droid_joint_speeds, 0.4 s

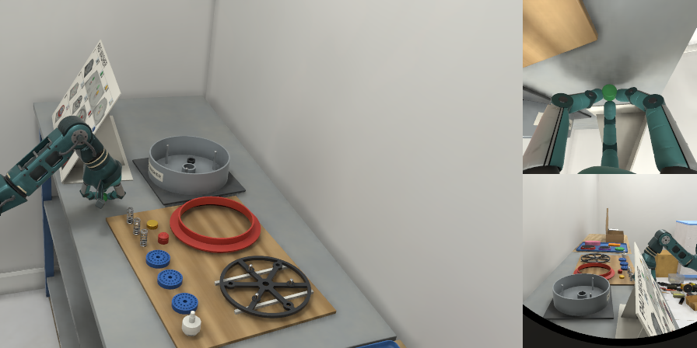R joints -14 -3 131 -8 -94 -115, 401 133 36, 13 52 -85, -73 62 27, 13, tips 0 -20 152, 16 9 152, -6 4 147. Torso joints 643. Base. Camera 108 -1301 945, 40 78 -49, 91 -39 13

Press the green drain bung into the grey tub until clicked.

[0.00, -0.04, -0.06, 0.00, 0.10, 0.02, 1.00, 0.000, 0.000, 0.000, 0.000, 0.000, 0.000, 0.000, 0.000, 0.000, 0.000, 0.000, 0.000, 0.000]
